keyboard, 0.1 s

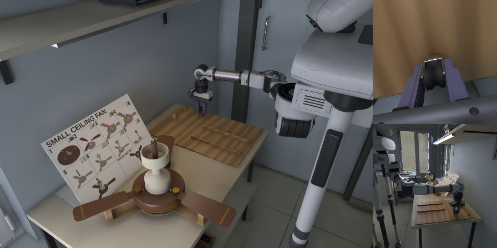R 64 782 1318, 0 100 1, -84 0 54, 26. Base. Camera 1624, -1 55 84, 100 2 0

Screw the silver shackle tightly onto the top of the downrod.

> r12 x26
